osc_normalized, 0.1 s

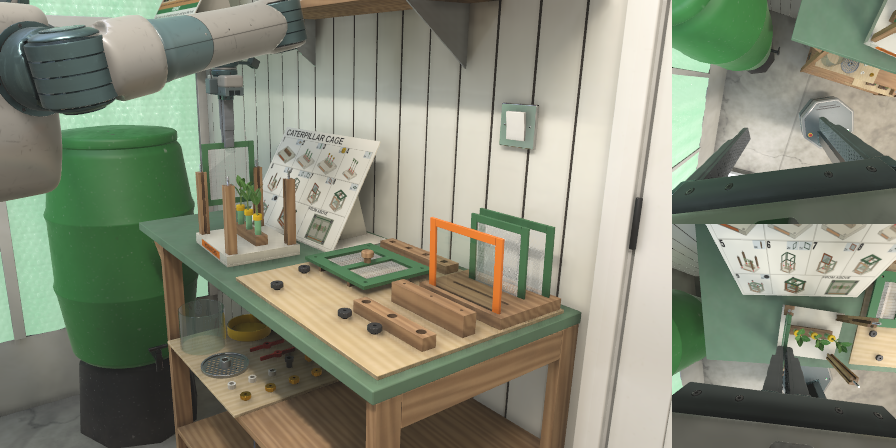R 664 -1 257, 0 0 -100, -48 -88 0, 5. L 396 420 339, 0 0 -100, 0 -100 0, 128. Base. Camera -484 -1012 456, 83 50 -26, 52 -86 0

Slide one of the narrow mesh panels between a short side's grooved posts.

[0.003, 0.000, -0.072, 0.000, 0.000, 0.000, 1.00, 0.000, 0.000, 0.000, 0.000, 0.000, 0.000, -1.00, 0.000, 0.000, 0.000]
